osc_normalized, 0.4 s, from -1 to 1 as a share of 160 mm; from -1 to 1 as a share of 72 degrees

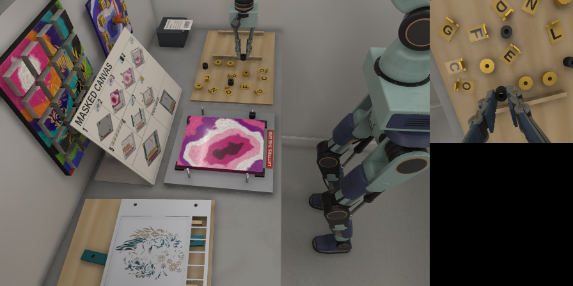R 490 -246 76, 0 0 -100, 100 -3 0, 20. Base. Camera 446 759 799, 11 -61 -78, -99 -11 -6

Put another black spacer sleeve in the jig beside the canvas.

[0.117, 0.484, 0.134, 0.000, 0.000, 0.000, 0.81, 0.000, 0.000, 0.000]
